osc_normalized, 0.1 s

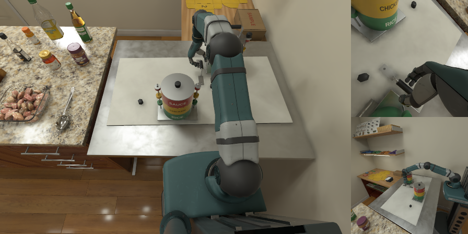R 699 -31 91, -5 -60 -80, 7 80 -60, 34, tips 15 22 125, 24 71 125, 6 71 125. Base. Head -4 62. Camera 5 168 764, 46 -3 -88, -7 -100 0

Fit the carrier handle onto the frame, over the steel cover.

[0.000, 0.000, -0.029, 0.000, 0.000, 0.000, 0.46, -0.002, 0.041, 0.005, 0.001, -0.029, 0.006, 0.000, -0.031, 0.006, 0.000, 0.000, 0.000, 0.000, 0.000]
